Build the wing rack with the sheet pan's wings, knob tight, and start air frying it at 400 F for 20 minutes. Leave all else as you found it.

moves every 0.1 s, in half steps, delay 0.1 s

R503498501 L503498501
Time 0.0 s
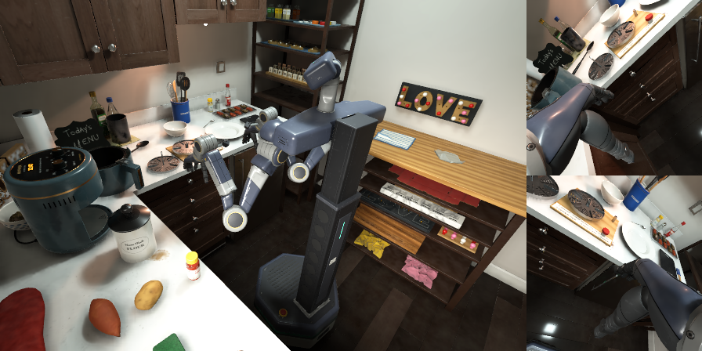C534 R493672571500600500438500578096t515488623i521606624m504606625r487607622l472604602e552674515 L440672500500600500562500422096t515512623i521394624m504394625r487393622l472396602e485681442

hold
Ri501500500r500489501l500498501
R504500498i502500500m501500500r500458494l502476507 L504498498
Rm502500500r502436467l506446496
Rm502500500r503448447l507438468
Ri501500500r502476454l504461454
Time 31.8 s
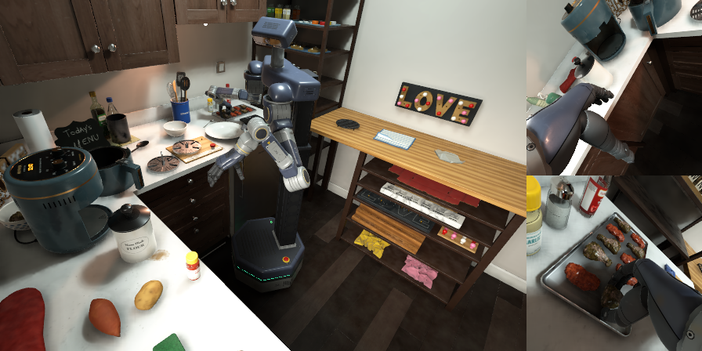C534 R436700741501600501563498577038t515517624i524570626m507570625r490540563l479539557e493646696 L475652465500600500597500526096t515512623i521394624m504394625r487393622l472396602e546661483

Ri500493499
Rr500500497
Rt500507499i500495499m500497499r500500497l500500498
R502496499
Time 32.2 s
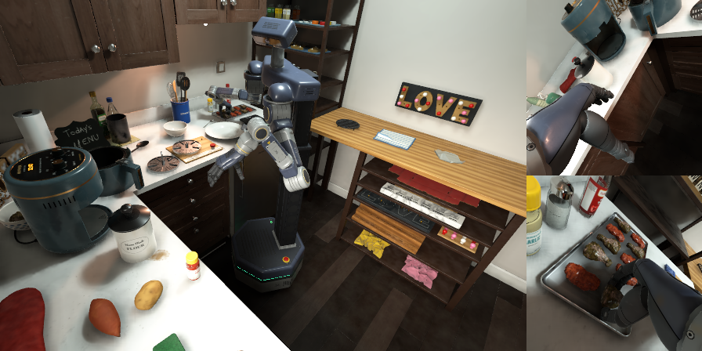C534 R436700742501600501563498577038t515517624i524570626m507570625r491540560l479540554e493646696 L475652465500600500597500526096t515512623i521394624m504394625r487393622l472396602e546661483

R502482499r499501498l500501498
R503460501t501508499i499496499l500501499
R503432501
R501408497r500502500e500464518
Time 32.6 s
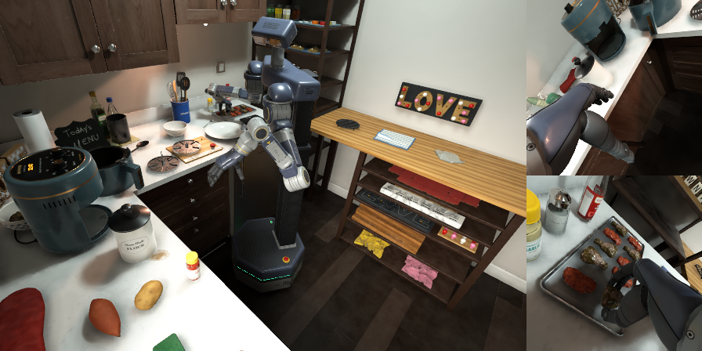C534 R436691742501600501563498577038t515517624i524570626m507570625r490540558l479541552e494643698 L475652465500600500597500526096t515512623i521394624m504394625r487393622l472396602e546661483

R495394491e493454522
R488396477500496500500e488456520
R469424451500476500500t501510499i499495499m499497499r500501499e490472512
R453456428500458500500i499494499m499496499l500501499e491488505
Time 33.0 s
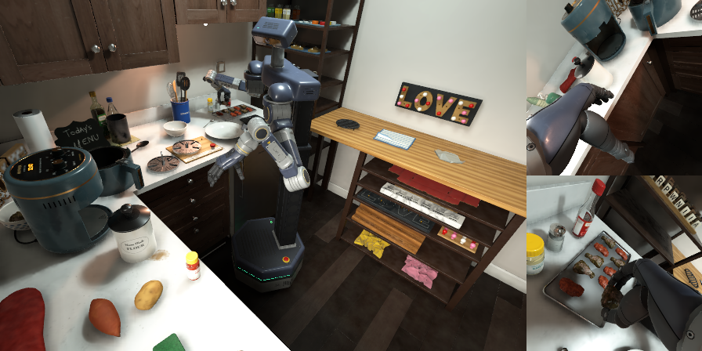C534 R432671736501600502557498582038t515517624i524570626m506570625r490542558l479541552e492635701 L475652465500600500597500526096t515512623i521394624m504394625r487393622l472396602e546661483

R442480413500450500500t501511499r500501498e484498499
R439494406500448500500e478504496
R438500404500450500500e470504495
R439500403500450500500t501509499m500497499e466502495
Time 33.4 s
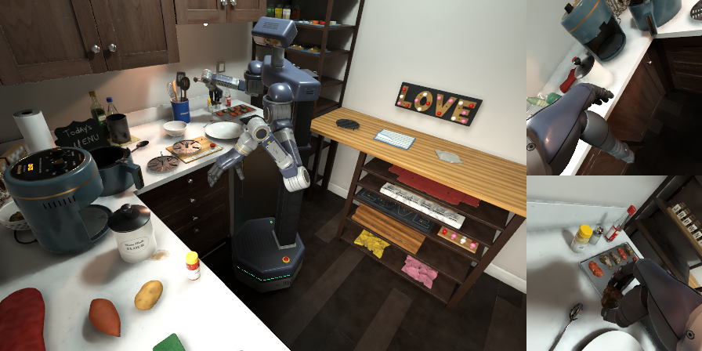C534 R418668716500600503522497598038t515517624i524570626m506570625r490543556l478542551e487635701 L475652465500600500597500526096t515512623i521394624m504394625r487393622l472396602e546661483

R441500402497450499500t501508499i500495499e465504494
R445498400498450501500t500507499r499500500e460498492
R447498399500450500500t500508499e457496491
R448498398500448500500r500499501l500500501e456498489
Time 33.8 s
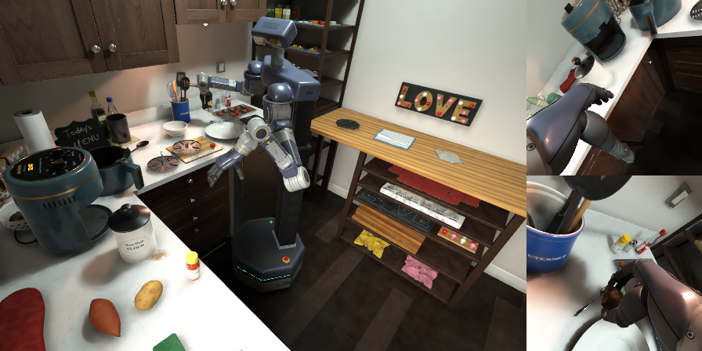C534 R405668694500600503483497598038t515517624i524570626m506570625r490543556l478542551e478634699 L475652465500600500597500526096t515512623i521394624m504394625r487393622l472396602e546661483

R450500397498448501500e454498486
R454500396498450501500e453496484
R459498393498450501500e452494482
R462498391498450501500e451494481
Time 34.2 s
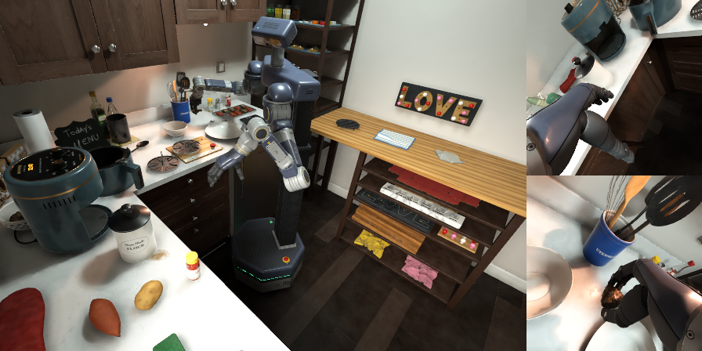C534 R394668670499600502446498584038t515517624i524570626m506570625r490542557l478542552e468633696 L475652465500600500597500526096t515512623i521394624m504394625r487393622l472396602e546661483

R465500392500450500500e450496479
R470498392500448500500e450494474
R475498389498448501500e455494474
R479498389498448501500t500509499e455494472
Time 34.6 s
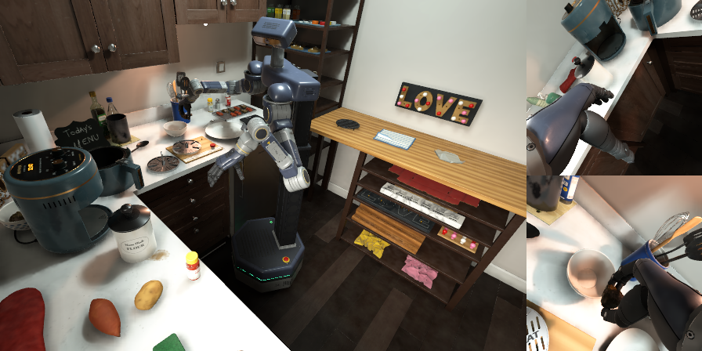C534 R386668645499600502418498557038t515517624i524570626m506570625r490542557l478542552e456632691 L475652465500600500597500526096t515512623i521394624m504394625r487393622l472396602e546661483

R484498389499450503500t500508499e455498467
R487498387498450501500e454496465
R492500387498448501500t501509499e455492463
R496498386498448501500t501508499e459496461
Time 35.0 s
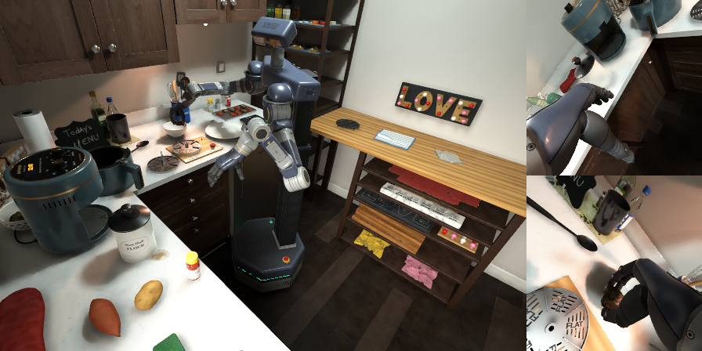C534 R382668620498600501402498520038t515517624i524570626m506570625r490542557l478542552e446630683 L475652465500600500597500526096t515512623i521394624m504394625r487393622l472396602e546661483

R501498386498450501500t501509499e459494456
R504498387500450500500t501510499i499494499m500496499r500501499l501500499e459492456
R508498387500448500500t500511499e460494451
R512498385498448501500l500500499e463496447
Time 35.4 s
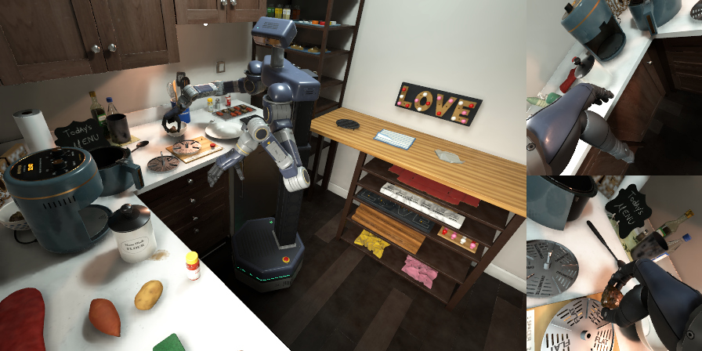C534 R382668594498600500402498480038t515517624i524570626m506570625r490543557l479542552e436629673 L475652465500600500597500526096t515512623i521394624m504394625r487393622l472396602e546661483

R512498387498450501500e464492445
R513500389498450501500r499500499e465492439
R515498388498450501500e468492435
R517500391498452501500e472496431
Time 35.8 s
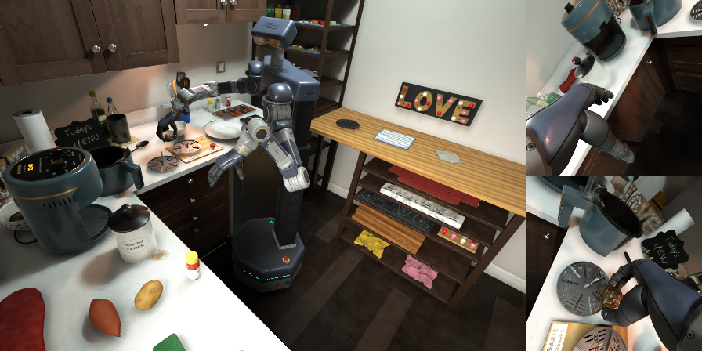C534 R385668568498600499417498444038t515517625i524570626m506570625r490543556l478542551e428627659 L475652464500600500597500526096t515512623i521394624m504394625r487393622l472396602e546661483

R514516411498460501500e482506440
R510534438498472501500e491512457
R505540468500486500500e498516474
R502534492
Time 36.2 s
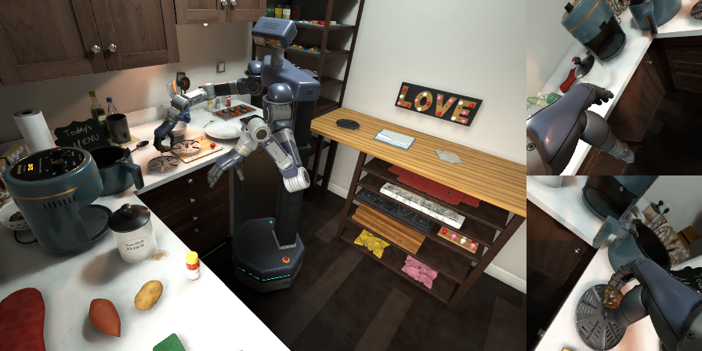C534 R386674552498600499432498427038t515517625i524570626m506570625r489543556l478542551e425628649 L475652464500600500597500526096t515512623i521394624m504394625r487393622l472396602e546661483

R501520502t501509499m500497499
R502506504497500499500t501507499i499495499r500500501
Rl501500501
hold
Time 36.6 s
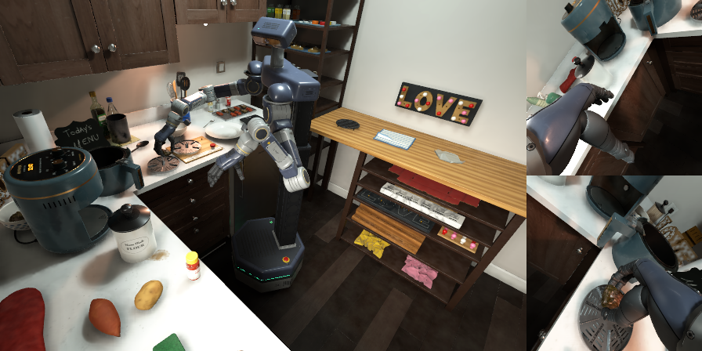C534 R386677552499600498432498427038t515517625i524570626m506570625r490543557l478542551e426630649 L475652464500600500597500526096t515512623i521394624m504394625r487393622l472396602e546661483

Ri500495499r500500501
hold
R502498504
hold
R500498504
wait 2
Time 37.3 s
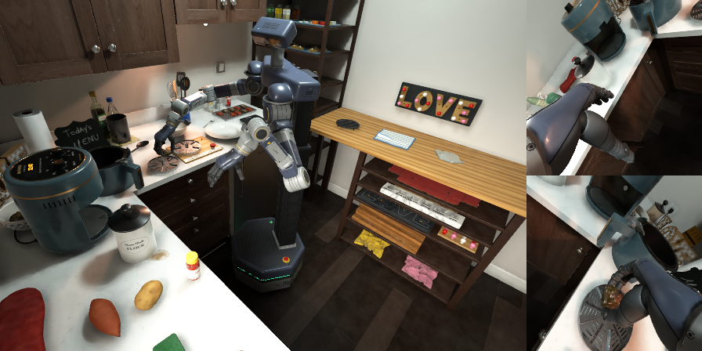C534 R386677552499600498432498427038t515517625i524570626m506570625r490543558l478542552e426630649 L475652464500600500597500526096t515512623i521394624m504394625r487393622l472396602e546661483

hold
R504514503
R504532503
R502554504
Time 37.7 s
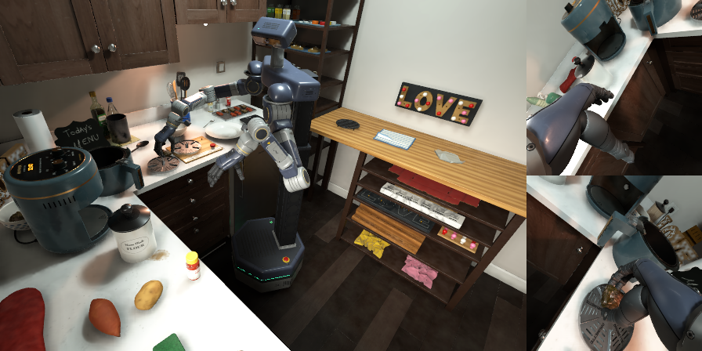C534 R387681552499600498432498427038t515517625i524570626m506570625r490543558l478542552e426632649 L475652464500600500597500526096t515512623i521394624m504394625r487393622l472396602e546661483

R501570502
R503570501e511528494
R504558503
R502540504
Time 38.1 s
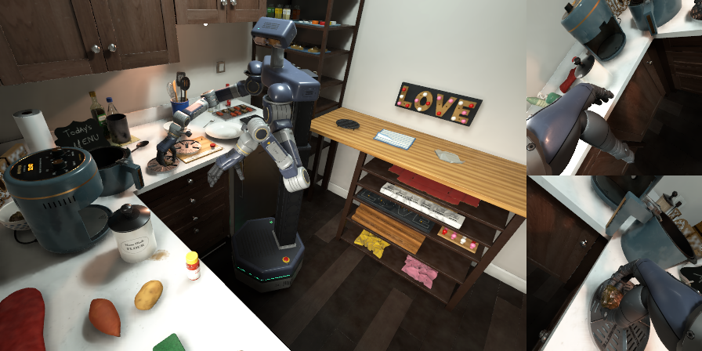C534 R387695552499600498432498427038t515517625i524570626m506570625r490543558l478542552e429639648 L475652464500600500597500526096t515512623i521394624m504394625r487393622l472396602e546661483

R501524502
R501512502
R502502504501500502500
hold
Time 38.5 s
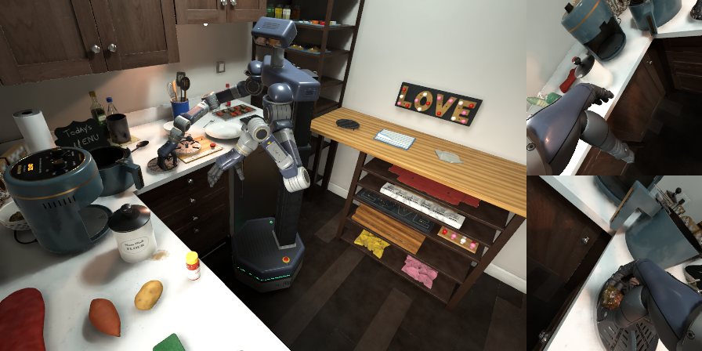C534 R387699552498600499432498427038t515517625i524570626m506569625r490543558l478542552e430641647 L475652464500600500597500526096t515512623i521394624m504394625r487393622l472396602e546661483

Rt501510499i499495499m500498500
Rt501507499i499496499
Rt500502500i500499500m500499500
R501500502t500499500i500501500m500501500
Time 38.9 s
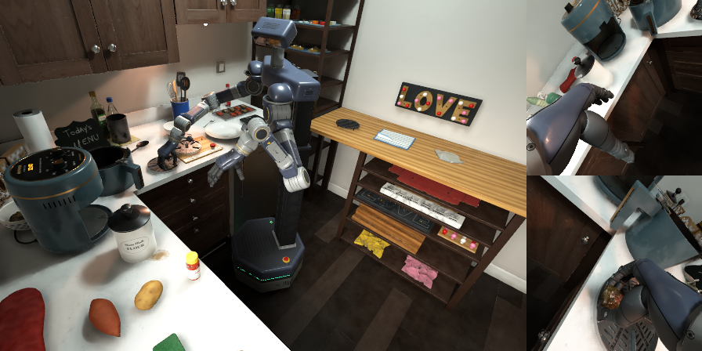C534 R387699552498600499432498427038t515516625i524570626m506569625r490543558l478542552e430641647 L475652464500600500597500526096t515512623i521394624m504394625r487393622l472396602e546661483

Rt500498500i500502500m500502500
Rt500497500i500503500m500504500
hold
hold
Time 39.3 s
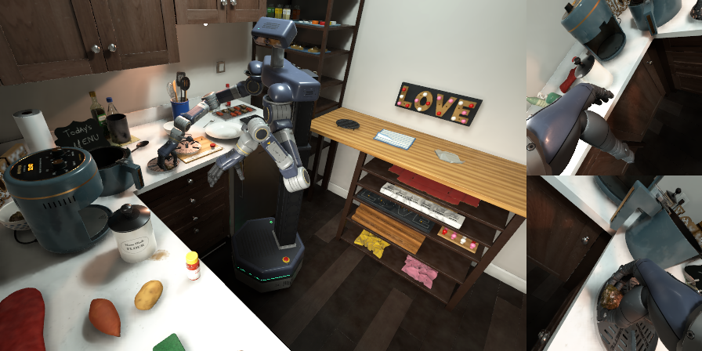C534 R387699552498600499432498427041t516515625i524572626m506570625r490543558l478542552e430641647 L475652464500600500597500526096t515512623i521394624m504394625r487393622l472396602e546661483

Rt499497500m500504501
Rm500505501
Rt499496500i500501500
R499496503t498496500i500502500m500506501
R499480503t498495500
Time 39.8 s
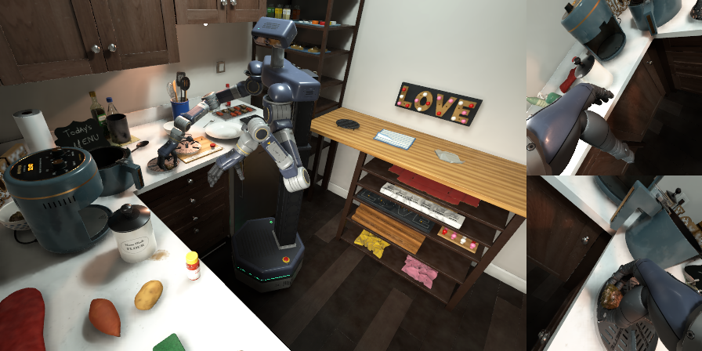C534 R387699552498600499432498427042t516515625i524573626m506572625r490543558l478542552e430641647 L475652464500600500597500526096t515512623i521394624m504394625r487393622l472396602e546661483

R501458502i501502500
R501428502t499499500m500503500r500500501l500500501e485464506
R503404505t500505500i500502500m500501500r500500503e481452508
R502392517500504500500t501506500m500499500r500498506l501497503e485450515
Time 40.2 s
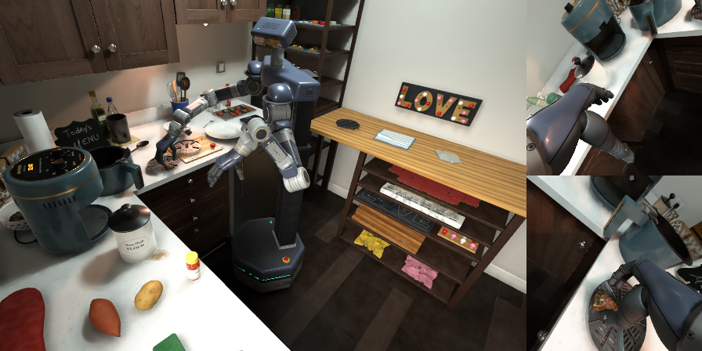C534 R386684553498600499432498427049t514512625i524575626m506577625r490543559l478542553e427634649 L475652464500600500597500526096t515512623i521394624m504394625r487393622l472396602e546661483

R501396536499512498500t501506500m500499500l500499503e491452525
R496430570499528498500r500499502e505470547
R493468601500542500500r500500502l500500502e520494564
R491490620500548500500r500500502e531504572
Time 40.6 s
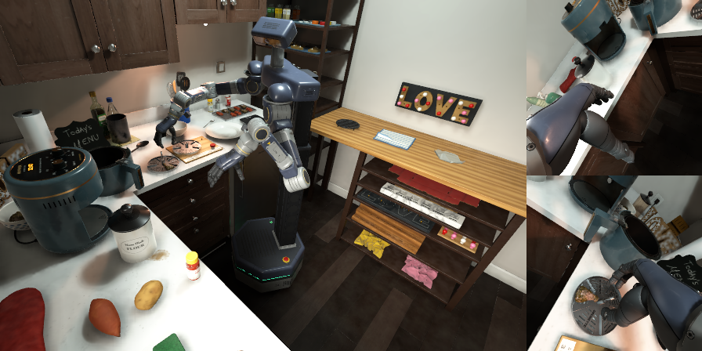C534 R385668567498600499419497442044t515517625i524576626m506576625r490541563l478540556e428627659 L475652464500600500597500526096t515512623i521394624m504394625r487393622l472396602e546661483

R491498625500550500500l500500502e537504573
R492500622502550499500r500500502l500500502
R494502621502550499500
R496502620500550500500r500499501l501500501e546510557
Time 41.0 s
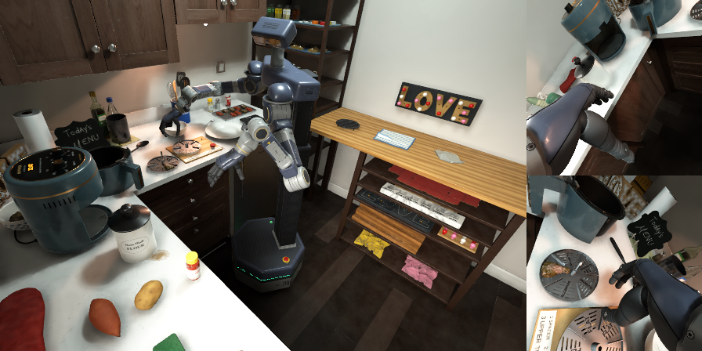C534 R384668594498600500403497477043t515518625i524576626m506576625r490541566l478540558e438630674 L475652465500600500597500526096t515512623i521394624m504394625r487393622l472396602e546661483

R498500621500548500500l501500501e546504553
R501500622502548499500e546504548
R503502621502548499500l500499501e548506543
R506500622500548500500e551506541
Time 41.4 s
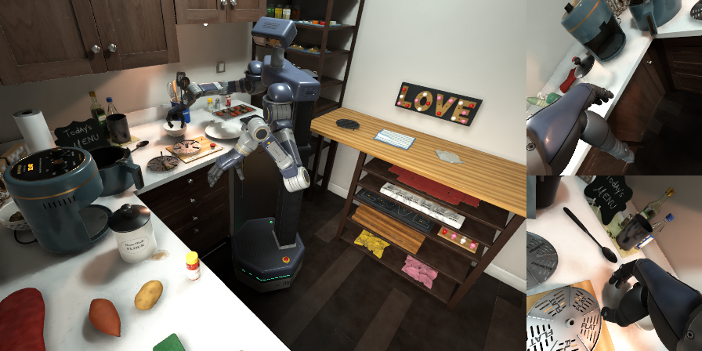C534 R384668621497600500401497514043t515518625i524576626m506576625r490540566l479540559e449631686 L475652465500600500597500526096t515512623i521394624m504394625r487393622l472396602e546661483

R509500620500548500500e552506538
R515500619502548499500e550504535
R520500619502548499500e551502532
R524498618500546500500e553500528
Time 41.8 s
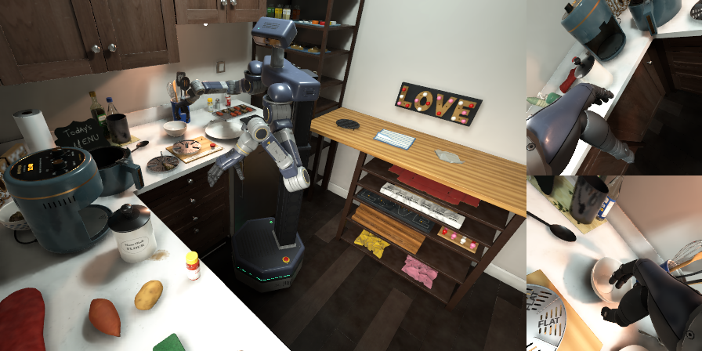C534 R387668648498600501413498549043t515518625i524576626m506576625r490540566l478539560e462632694 L475652465500600500597500526096t515512623i521394624m504394625r487393622l472396602e546661483

R528498617500546500500
R534500615502546499500
R538500614502546499500e553502519
R541498612500544500500e554498517
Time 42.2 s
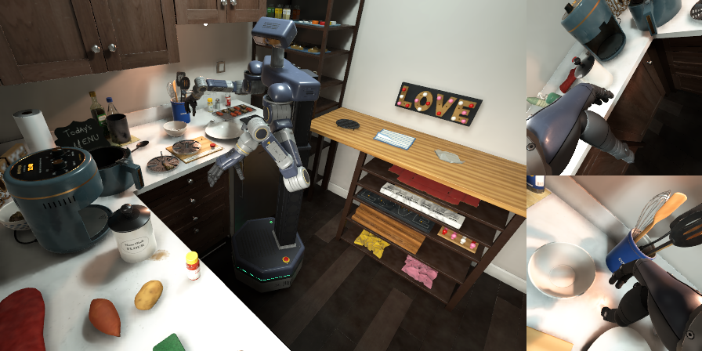C534 R394668674498600501436498577043t515518625i524576626m506576625r490540566l478539560e475633699 L475652465500600500597500526096t515512623i521394624m504394625r487393622l472396602e546661483

R546498612500544500500e552500513
R549500610500544500500e551502511
R551500609502544499500e548500509
R553498608502544499500e544498506
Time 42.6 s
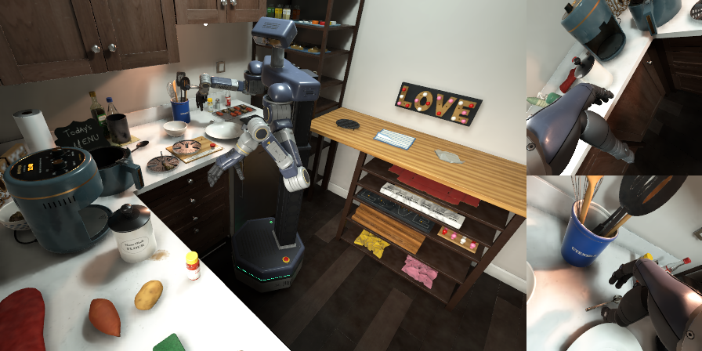C534 R405668698499600502465498594043t515518625i524576626m506576625r490540566l478539560e487633701 L475652465500600500597500526096t515512623i521394624m504394625r487393622l472396602e546661483

R554498607500544500500e541498505
R556500606500542500500e536498504
R556500606502542499500e531494504
R558498605502542499500e524492503
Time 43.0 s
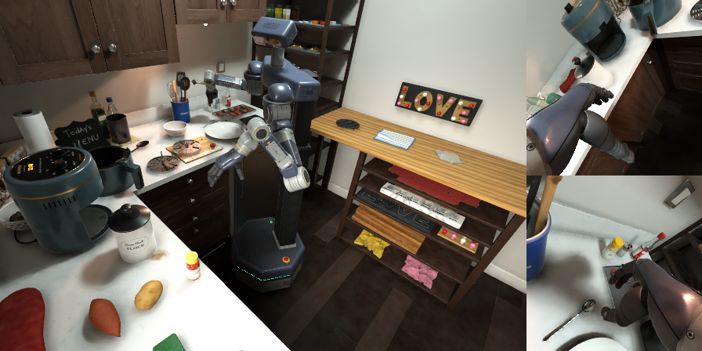C534 R418669722500600502498498600043t515518625i524576626m506576625r490540566l478539560e495633702 L475652465500600500597500526096t515512623i521394624m504394625r487393622l472396602e546661483

R560498604500542500500e520492503
R560498604500544500500e513492502
R560498604502544499500e502488504
R559500602502542499500e498482505
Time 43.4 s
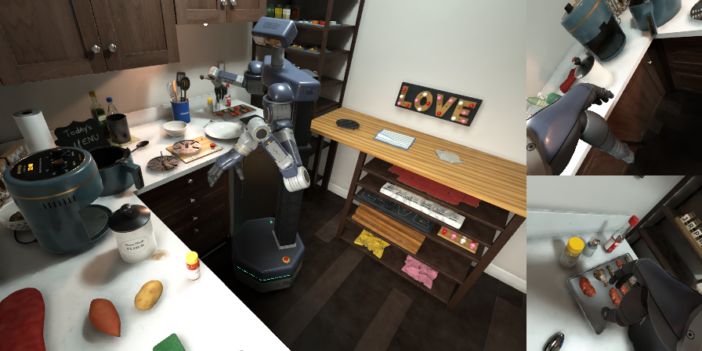C534 R431668745501600501531499595043t515518625i524576626m506576625r490540566l478539560e498631703 L475652465500600500597500526096t515512623i521394624m504394625r487393622l472396602e546661483

R559500602503542501500
R557502603503544501500
R553510596502542499500
R540538571500530500500
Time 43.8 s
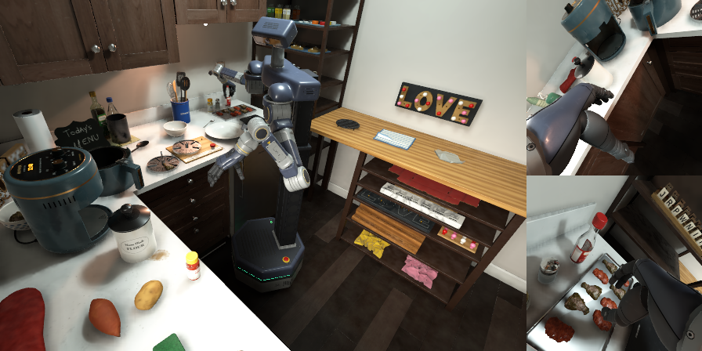C534 R444670768502600501561498579043t515518625i524576626m506576625r490540566l478539560e493627704 L475652465500600500597500526096t515512623i521394624m504394625r487393622l472396602e546661483

R525564543503516501500
R512562518
R504544503e496512497
R501522497e500502500
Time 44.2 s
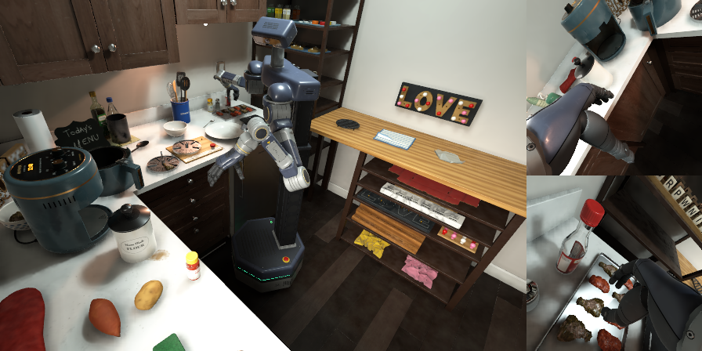C534 R447682774502600501566498575043t515518625i524576626m506576625r490540566l478539560e490630703 L475652465500600500597500526096t515512623i521394624m504394625r487393622l472396602e546661483

Re500502500
hold
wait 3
R501498497
R503498496
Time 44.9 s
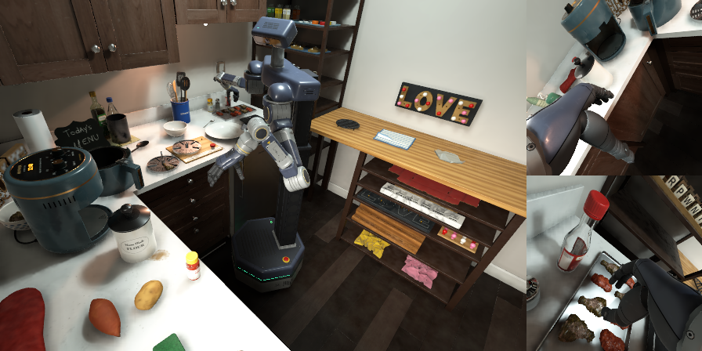C534 R447683774501600502566498575043t515518625i524576626m506576625r490540566l478539560e490630703 L475652465500600500597500526096t515512623i521394624m504394625r487393622l472396602e546661483

R503498496
hold
hold
R504510495t500496500i500503500m500504500
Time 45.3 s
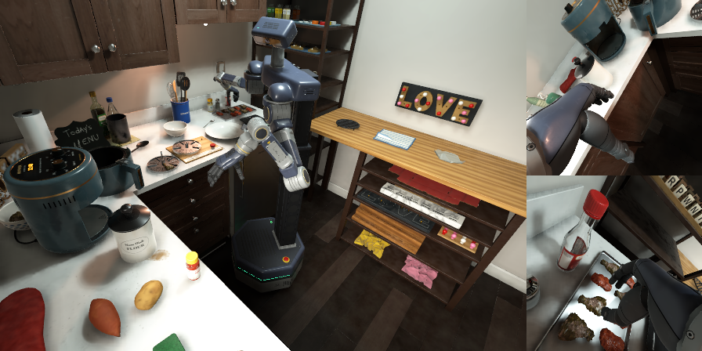C534 R447683773501600502566498575043t515518625i524576626m506576625r490540566l478539560e490631703 L475652465500600500597500526096t515512623i521394624m504394625r487393622l472396602e546661483

R504526491t500495500i500505500m500505500
R505542488498500501500
R507554487
R505552493
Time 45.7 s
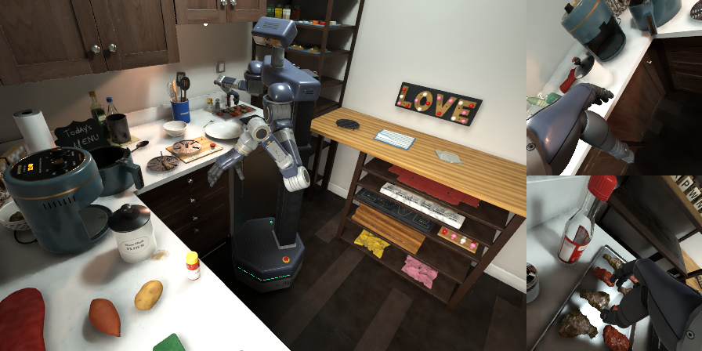C534 R448692771501600501566498575053t515513625i524581626m506581625r490540566l478539560e491635701 L475652465500600500597500526096t515512623i521394624m504394625r487393622l472396602e546661483

R503546496
R502534499
R502520499
R502508499
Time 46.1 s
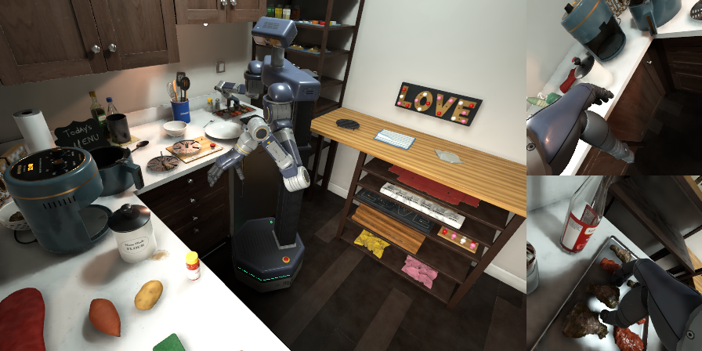C534 R448700771501600501566498575053t515513625i524581626m506581625r490540566l478539560e490638700 L475652465500600500597500526096t515512623i521394624m504394625r487393622l472396602e546661483

hold
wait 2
Rt500506500i500495500m500495500
hold
Rt500506500i500495500m500495500
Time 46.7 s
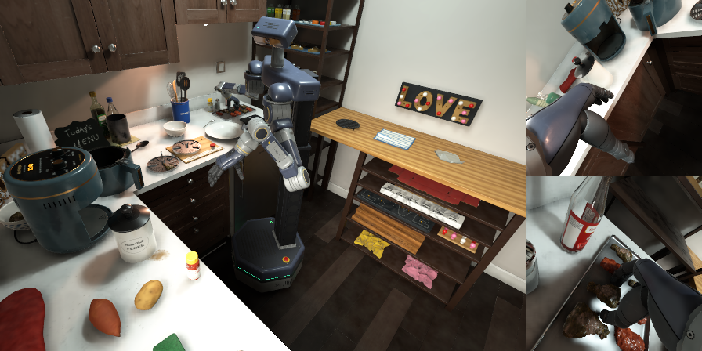C534 R448700771501600501566499575050t515514625i524579626m506579625r490540566l478539560e489639700 L475652465500600500597500526096t515512623i521394624m504394625r487393622l472396602e546661483

Rt500505500i500494500m500495500
Rt500505500i500494500m500495500
Ri500494500m500495500
Rt500500499i500494500m500500499
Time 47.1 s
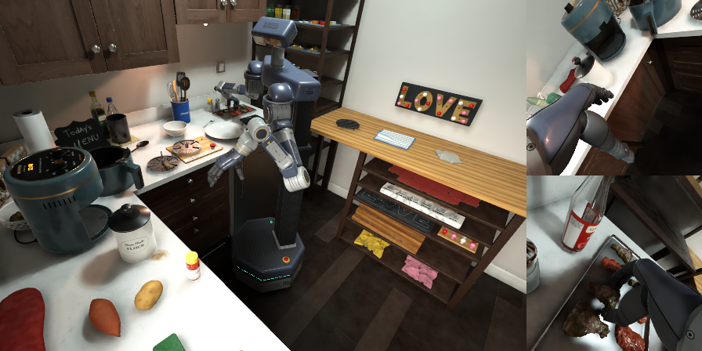C534 R448700771501600501566499575041t515517625i524572626m506574626r490540566l478539560e489639700 L475652465500600500597500526096t515512623i521394624m504394625r487393622l472396602e546661483

Rt500503499i500498499m500498499
Rt500508499i499497499m500497499r500501498l501500499
Rt501513499i499496499m500495499r500500497l501501497
hold
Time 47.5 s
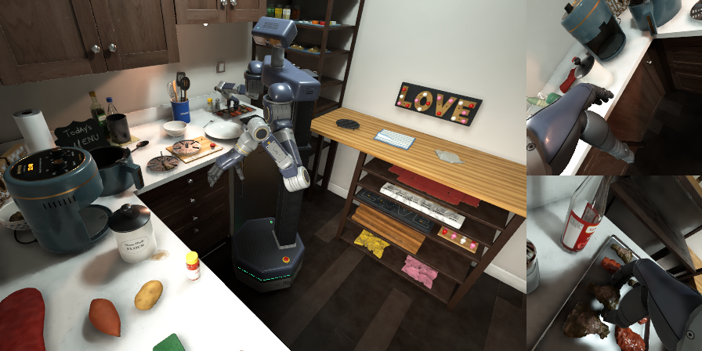C534 R448700771501600501566499575039t515517624i524570625m506572625r490540565l479539559e489639700 L475652465500600500597500526096t515512623i521394624m504394625r487393622l472396602e546661483

Rr500500497
Rm500495499r500500497l501500498
Ri499495499l501500498
Rr500500497l500500498
Rl500500498
R504492500
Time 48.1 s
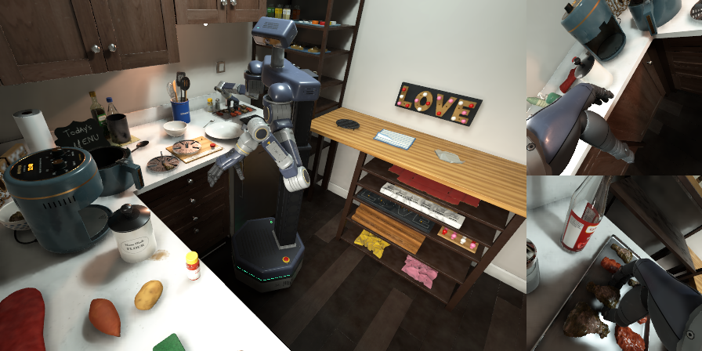C534 R448700771501600501566499575038t515518625i523570626m506572625r490540560l479540554e489639700 L475652465500600500597500526096t515512623i521394624m504394625r487393622l472396602e546661483

R504474500i500495499r500501497l500501498
R503444501e511476512
R502416499e514462518
R499396494r500501498l500501498
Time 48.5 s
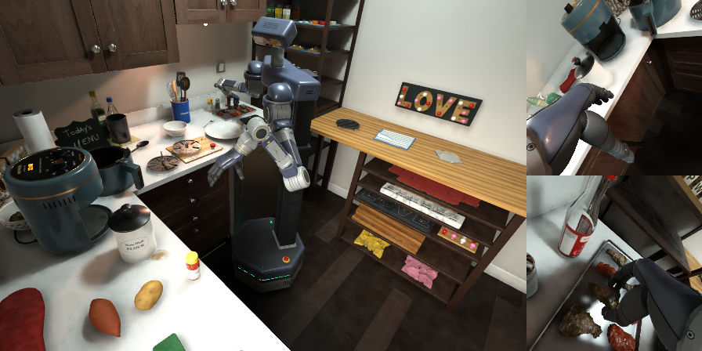C534 R448689771501600501566498575038t515518625i524570626m506572625r490541558l478541552e492634702 L475652465500600500597500526096t515512623i521394624m504394625r487393622l472396602e546661483

R499388485
R489404458
R479440423t500510498r500502499e514488504
R473472399
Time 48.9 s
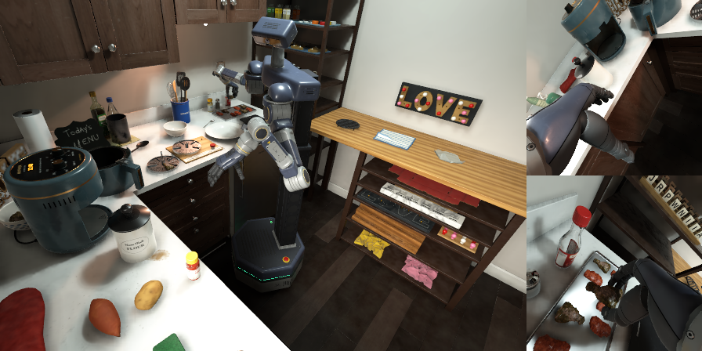C534 R445669762501600502566498575038t515518625i524570626m506572625r490542556l478542551e496628704 L475652465500600500597500526096t515512623i521394624m504394625r487393622l472396602e546661483

R470492389
R469500385e494518494
R468500384e491470509
R468500384e488424520
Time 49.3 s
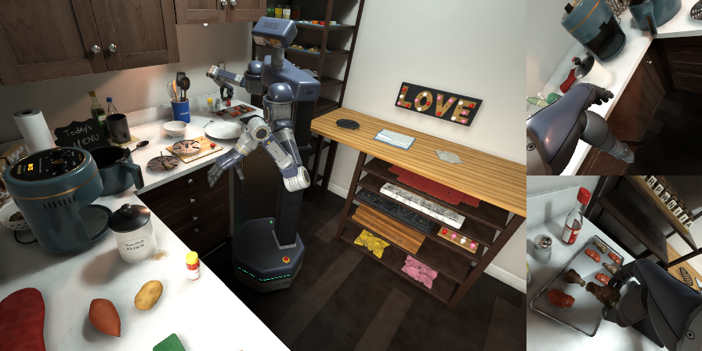C534 R437668737501600502566498575038t515519624i524570626m506572625r490543556l478542551e495628704 L475652465500600500597500526096t515512623i521394624m504394625r487393622l472396602e546661483

R469502383e471412518
R471502382e457422509
R470502384e444436500
R469500385497498499500e433446493 Le500500500
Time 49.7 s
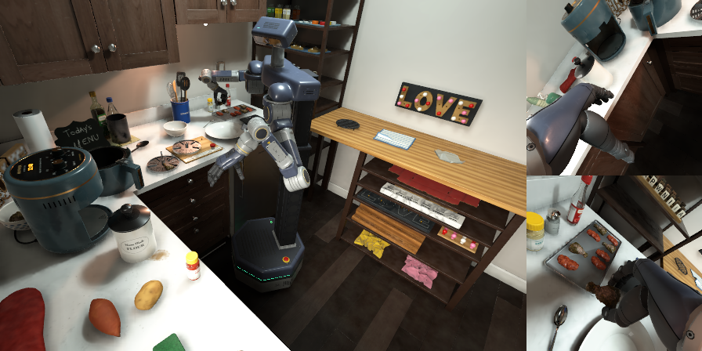C534 R430668711501600502566498575038t515519624i524570626m506572625r490543556l478542551e487611706 L475652465500600500597500526096t515512623i521394624m504394625r487393622l472396602e546661483

R468500384497492499500e424446486
R469500383498486501500e420436477
R469500383498480501500e413426465
R469500383497476499500e408422451
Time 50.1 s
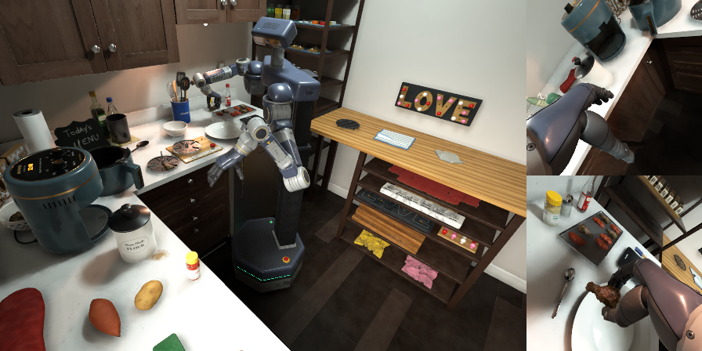C534 R423668686501600502558497582038t515519624i524570626m506572625r490543556l478542551e469598701 L475652465500600500597500526096t515512623i521394624m504394625r487393622l472396602e546661482

R469500383497474499500e410448446
R470500384498470501500e417486447
R469500385498468501500e421506445
R470500387498466501500e422512439
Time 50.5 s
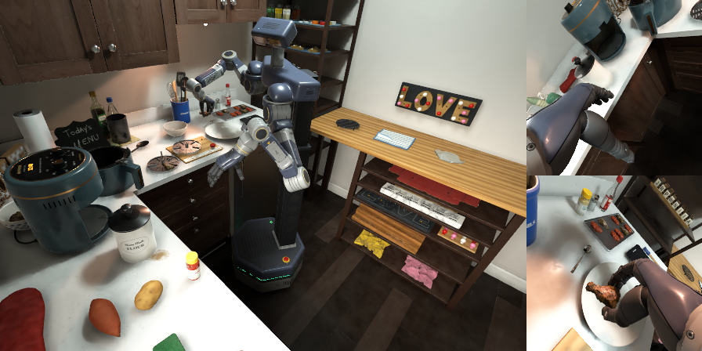C534 R415668660501600502538498592038t515519624i524570626m506572625r490543556l478542551e450592689 L475652465500600500597500526096t515512623i521394624m504394625r487393622l472396602e546661482

R470500387498464501500e426514433
R471500386498464501500e430498419
R471498386500466500500e435476403
R470498387500466500500e446462393
